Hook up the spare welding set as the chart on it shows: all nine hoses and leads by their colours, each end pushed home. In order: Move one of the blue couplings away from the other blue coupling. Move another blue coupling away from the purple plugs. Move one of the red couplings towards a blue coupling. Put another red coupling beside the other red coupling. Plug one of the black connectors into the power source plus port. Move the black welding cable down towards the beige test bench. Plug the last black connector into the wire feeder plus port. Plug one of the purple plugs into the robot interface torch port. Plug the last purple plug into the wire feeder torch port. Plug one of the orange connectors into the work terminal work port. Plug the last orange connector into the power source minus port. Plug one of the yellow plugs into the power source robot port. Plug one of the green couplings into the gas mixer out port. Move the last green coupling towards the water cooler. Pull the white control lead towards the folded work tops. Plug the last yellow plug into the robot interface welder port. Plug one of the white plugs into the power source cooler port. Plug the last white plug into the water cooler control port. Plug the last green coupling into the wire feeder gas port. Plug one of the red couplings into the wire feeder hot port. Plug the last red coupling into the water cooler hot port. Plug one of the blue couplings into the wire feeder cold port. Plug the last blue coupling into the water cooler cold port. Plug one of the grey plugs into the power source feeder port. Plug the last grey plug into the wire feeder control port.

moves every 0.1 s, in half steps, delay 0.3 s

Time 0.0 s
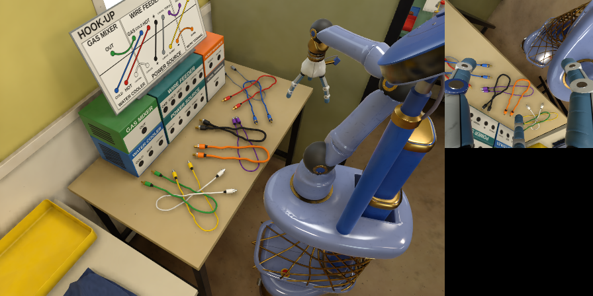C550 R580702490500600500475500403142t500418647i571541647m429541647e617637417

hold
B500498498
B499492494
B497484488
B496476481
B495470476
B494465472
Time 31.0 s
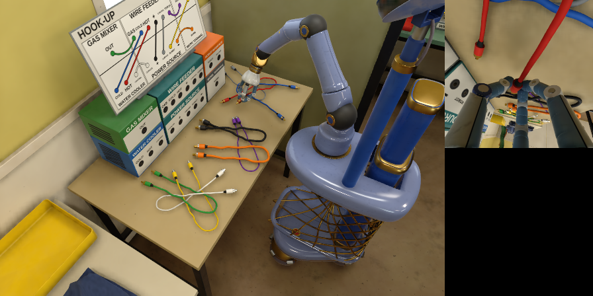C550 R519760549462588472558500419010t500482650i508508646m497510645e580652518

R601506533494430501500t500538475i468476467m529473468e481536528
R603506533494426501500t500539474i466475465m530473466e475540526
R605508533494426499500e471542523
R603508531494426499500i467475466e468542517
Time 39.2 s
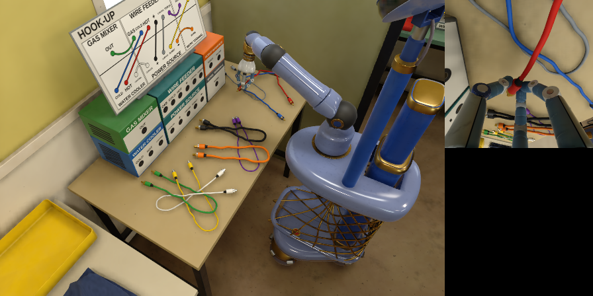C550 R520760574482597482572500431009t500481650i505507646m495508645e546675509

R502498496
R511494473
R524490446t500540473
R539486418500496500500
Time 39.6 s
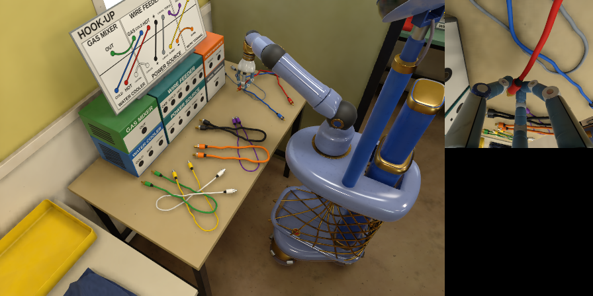C550 R520760574482597481572500431008t500481650i505507645m495507645e546675509

R554486401500490500500
R576492409498474500500
R594500431494456499500
R602508464492442501500
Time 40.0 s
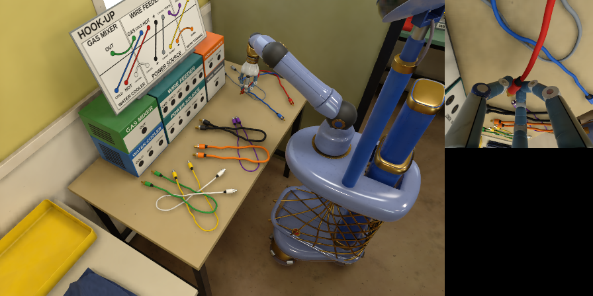C550 R525759563481597482573501431008t500481650i505507645m495507645e546666500

R606514489492432501500i468475465m531475466
R608518501492426501500
R606518505492424499500
R598518506492432499500
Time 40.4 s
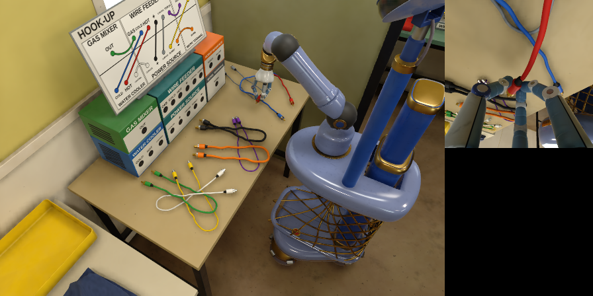C550 R544758548486596475589501455008t500481650i505507645m495507645e553656494

R582522504492444497500
R552530503496464498500
R524538502498484498500
R508542499500494498500
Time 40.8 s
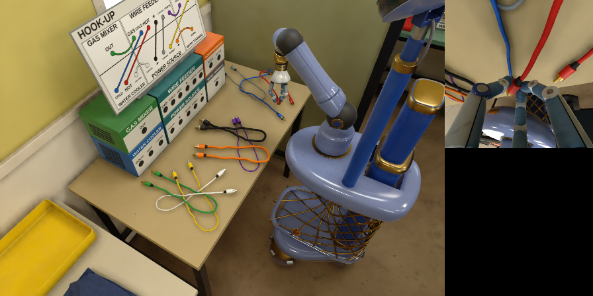C550 R567762548501594466600501507008t500481650i505507645m495507645e558656503

R502540500e485526512
R500524500
R500508500
hold
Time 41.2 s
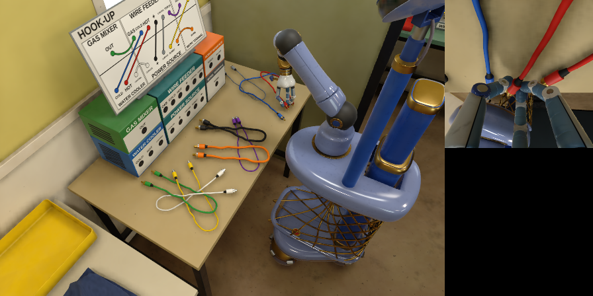C550 R574770548508593465597500524008t500481650i505507645m495507645e557660508

hold
Rt500524487i481484483m518485484
Rt500489498i507504500m493504500
Rt500490496i508505499m492505499
